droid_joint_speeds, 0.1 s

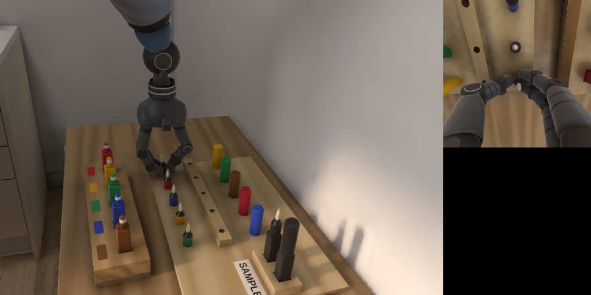R joints 112 2 -120 101 -58 16 2, 682 151 33, 1 0 -100, -100 -10 -1, 8, tips 0 -18 176, 15 12 178, -15 13 178. Torso joints 592. Camera 718 -651 517, 11 87 -47, 99 -9 6

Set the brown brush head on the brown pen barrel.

[0.01, 0.00, 0.01, 0.00, 0.00, 0.01, 0.00, 0.97, 0.000, 0.000, 0.000, 0.000, 0.000, 0.000, 0.000, 0.000, 0.000, 0.000]
